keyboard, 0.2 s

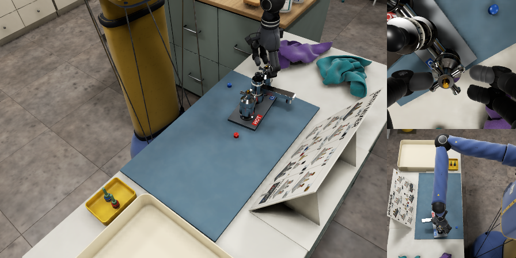R 211 756 962, 1 100 0, -26 0 97, 45, tips 0 -35 158, 15 32 160, -15 33 160. Camera 885, -5 74 67, 100 7 0

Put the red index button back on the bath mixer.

> a1 r27 s1 q1 x13 thumb 0 9 0 index 0 -4 0 middle 0 -4 0
